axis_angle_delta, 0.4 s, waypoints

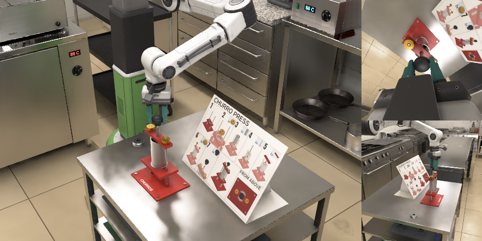R 648 -299 1099, 0 0 -100, 59 81 0, 40. Base. Camera 1837 -976 1949, -71 46 -53, 55 83 -1

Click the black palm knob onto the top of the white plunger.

position: 0.0 0.0 -1.3; rotation: -0.31 0.82 0.48 0.1; gripper: 3.0
base: 0.0 0.0 0.0
